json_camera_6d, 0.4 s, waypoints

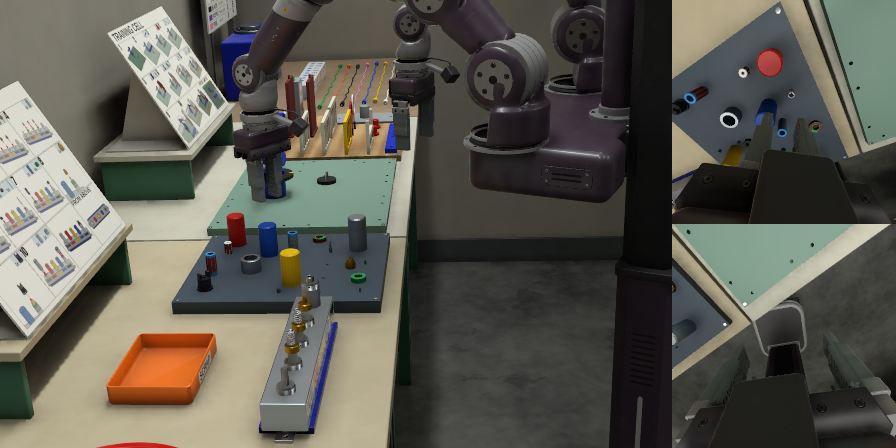R 154 -171 1845, 6 94 35, 50 -33 80, 94. L -127 -58 1725, 6 94 34, 71 -28 64, 28. Base. Camera 648, -6 -94 -35
{"right": {"position": [0.154, -0.171, 1.845], "rotation": [-0.862, -0.129, 0.491, 0.504, -0.330, 0.798], "gripper": 0.094}, "left": {"position": [-0.127, -0.058, 1.725], "rotation": [-0.700, -0.200, 0.685, 0.711, -0.280, 0.645], "gripper": 0.028}, "base": [0.000, 0.000, 0.000]}

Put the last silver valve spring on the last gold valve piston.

{"right": {"position": [0.155, -0.171, 1.845], "rotation": [-0.861, -0.128, 0.492, 0.504, -0.330, 0.798], "gripper": 0.094}, "left": {"position": [-0.126, -0.016, 1.758], "rotation": [-0.688, -0.215, 0.693, 0.723, -0.284, 0.630], "gripper": 0.028}, "base": [0.000, 0.000, 0.000]}
